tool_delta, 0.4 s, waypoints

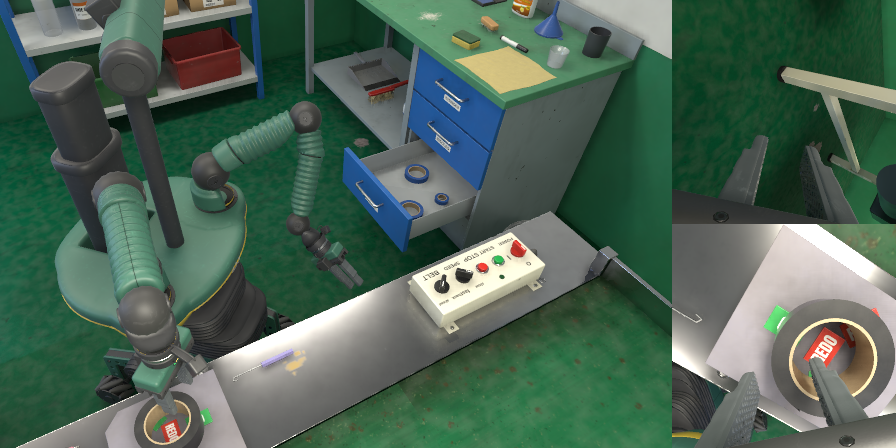R -260 903 439, 0 100 0, -28 0 -96, 49. L 98 1293 1001, 67 66 -32, 60 -75 -28, 33. Base. Camera 1567, 2 72 70, 100 -3 0

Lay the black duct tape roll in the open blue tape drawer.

R501501533500500500500 L500500500
